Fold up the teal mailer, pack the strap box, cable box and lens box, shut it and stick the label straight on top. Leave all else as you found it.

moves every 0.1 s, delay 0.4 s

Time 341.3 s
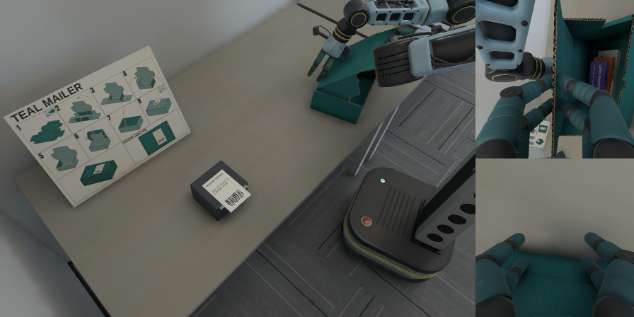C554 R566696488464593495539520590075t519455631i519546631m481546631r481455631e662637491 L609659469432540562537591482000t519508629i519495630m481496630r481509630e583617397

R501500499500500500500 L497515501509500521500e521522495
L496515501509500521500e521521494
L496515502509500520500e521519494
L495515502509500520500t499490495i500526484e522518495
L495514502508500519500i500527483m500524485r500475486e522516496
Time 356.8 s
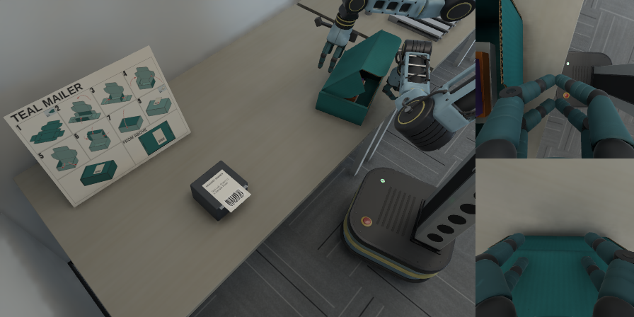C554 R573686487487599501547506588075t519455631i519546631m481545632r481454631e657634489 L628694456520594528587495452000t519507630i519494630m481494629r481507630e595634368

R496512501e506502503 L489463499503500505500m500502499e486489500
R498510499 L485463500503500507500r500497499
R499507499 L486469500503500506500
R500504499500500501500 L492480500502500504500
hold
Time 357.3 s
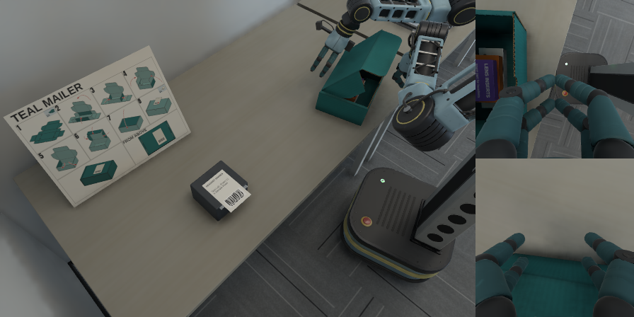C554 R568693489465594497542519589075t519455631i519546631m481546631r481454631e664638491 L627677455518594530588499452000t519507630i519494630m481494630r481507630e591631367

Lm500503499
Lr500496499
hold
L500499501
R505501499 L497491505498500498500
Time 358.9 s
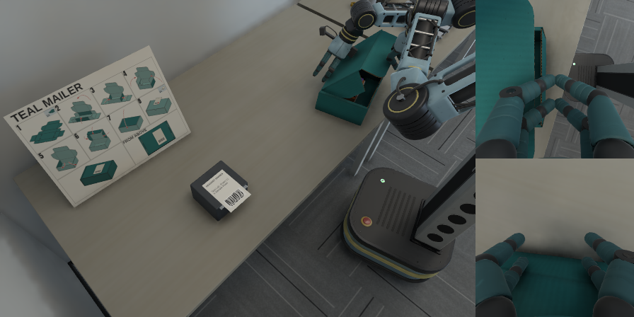C554 R571696487464593497542520588075t519455631i519546631m481546631r481454631e668640490 L620668459512594532587505451000t519507630i519494630m481494630r481507631e587628371

L496523502506500510500r500497498
L496523503505500509500
Rm500499500 L492521505504500507500
L489519507503500505500
L490513508500500500500e497498505
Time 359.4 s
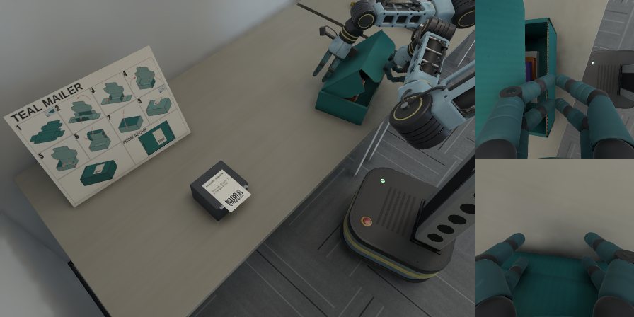C554 R571696488464593497542520588075t519455631i519546631m481546631r481454631e667640490 L619679460496591541585525453000t519507630i519494630m481494630r481507631e591631367

L496507507498500495500m500502499
L501502507496500492500
Rr500501500 L503500507495500491500
hold
L502499503498501496500
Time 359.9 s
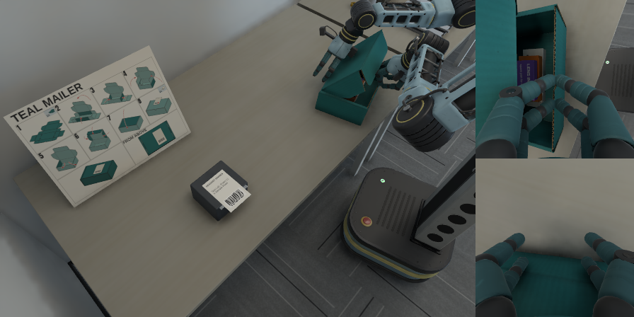C554 R571696487464593497542519589075t519455631i519546631m481546631r481454631e667640490 L615686463492590543583530454000t519507630i519494630m481494630r481507630e592631368

hold
hold
hold
R502495501502501497500r500500499
R504491502504502494500m500500499
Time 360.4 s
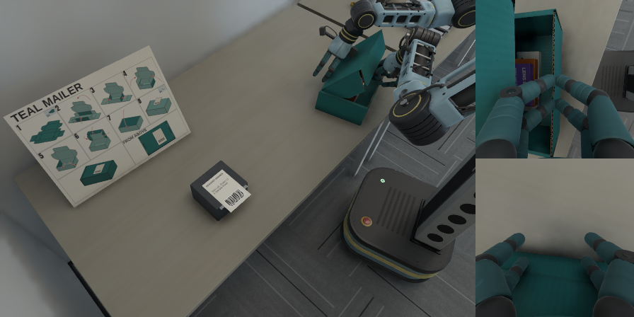C554 R571696488464593497542520589075t519455631i519546631m481546631r481454631e667640490 L616686464499592540585521453000t519507630i519494630m481494630r481507630e591631371

R505488503505503491500 L500499499
R505488503505504490500r500499500
R504489501505503490500r500500501
R503490499504502491500m500500501r500500501
R506488497502501491500
R509486495499501492500
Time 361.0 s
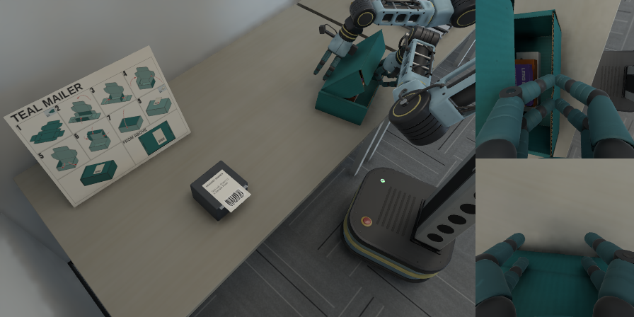C554 R572694489470596502546513588075t519455631i519546631m481545631r481454630e664639490 L616686464499592539585521452000t519507630i519494630m481494630r481507630e591631371

R511484494497500493500
R511485494497500494500
R511486494497500494500
R512487494497500494500
R511490494497500495500 L501500500500501500500r500496499
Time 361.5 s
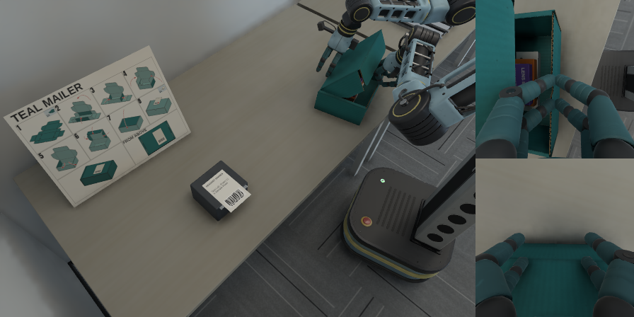C554 R575689488483598505549504587075t519455631i519546631m481546631r481454631e660637489 L616686464499592539585521452000t519507630i519494630m481494630r481507630e591631370

R511493494498501495500
R511496494498501496500
R511498494498500496500m500500499 Lm500502499
R509500495498500496500 L502502499499500498500
R508502496498500497500 L503505498498500496500
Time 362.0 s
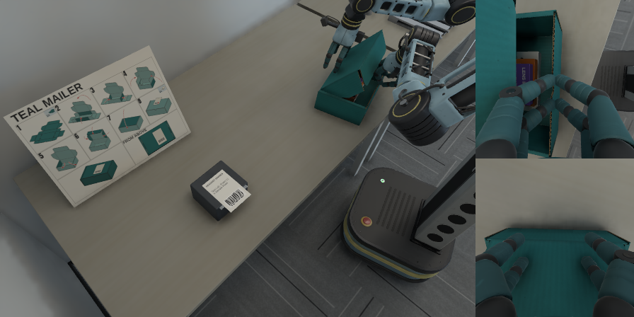C554 R579683485491600501549504587075t519455631i519546631m481546631r481454631e660636488 L616686464500592539585521452000t519507630i519494630m481494630r481507631e591631370

R507504497498500497500 L505507498497500495500
R507505496 L505507497497500495500
R507506496499500498500 L506508497497500494500
R507507496m500501501 L507510496497500494500
R506508497r500500499 L507512496496500494500
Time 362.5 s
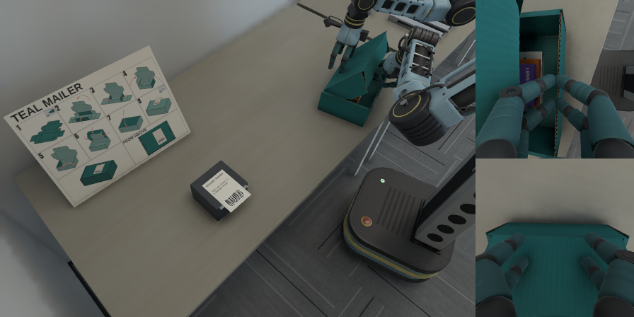C554 R582682483496600498550504587075t519455631i519546631m481546630r481454631e661637488 L616687464502592538586518452000t519507630i519494630m481494630r481507631e591631370

R506509497 L507511497496501494500
L505508498
Lr500497498
Rm500500501r500500501 L501500500500500499500
hold
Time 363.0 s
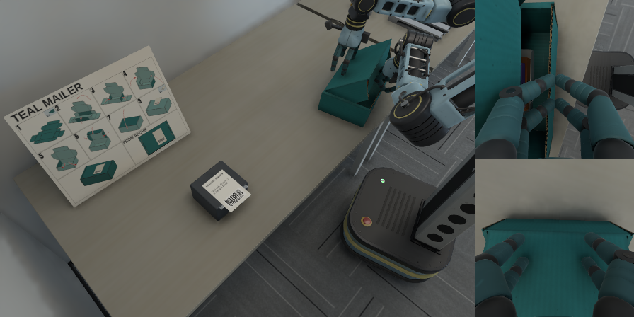C554 R584684482499600497550503587075t519455631i519546631m481546631r481454631e661637487 L619691462509594534587509451000t519507630i519494630m481494630r481507631e592632371

hold
hold
R504505498 L503500498499501500500
R506507497499502501500 L505500495499502499500
R508507496499503501500 L506500493499503499500
R509507496499504501500e508504501 L506501492499503499500
